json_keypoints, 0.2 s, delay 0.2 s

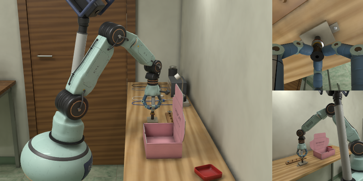R 320 345 74, 1 1 -100, -79 -61 -1, 18, tips 0 -17 132, 13 9 132, -15 9 132. Base. Camera 394 -1421 681, -9 96 -27, 100 9 0
{"arm": {"points": [319.2, 343.7, 194.1, 334.8, 356.2, 74.3, 304.9, 333.4, 73.9], "thumb": [0.0, -17.3, 131.7], "index": [13.2, 9.1, 131.8], "middle": [-14.5, 8.9, 132.0]}, "base": [0.0, 0.0, 0.000]}

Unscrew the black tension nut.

{"arm": {"points": [319.4, 344.0, 195.3, 342.3, 352.5, 75.6, 298.6, 337.2, 75.1], "thumb": [0.0, -21.3, 131.8], "index": [16.5, 11.3, 132.1], "middle": [-18.0, 10.7, 132.2]}, "base": [-0.1, 0.0, 0.000]}
